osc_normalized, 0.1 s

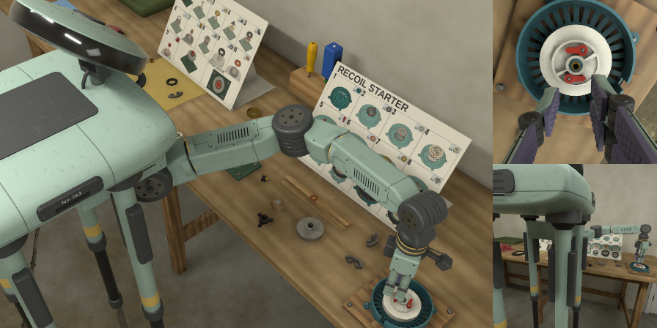R 496 -553 96, 0 0 -100, -91 -42 0, 30. Base. Camera -199 -854 1163, 46 53 -71, 76 -65 0

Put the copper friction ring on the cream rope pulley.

[0.024, 0.075, 0.034, 0.001, 0.000, -0.025, 0.45, 0.000, 0.000, 0.000]
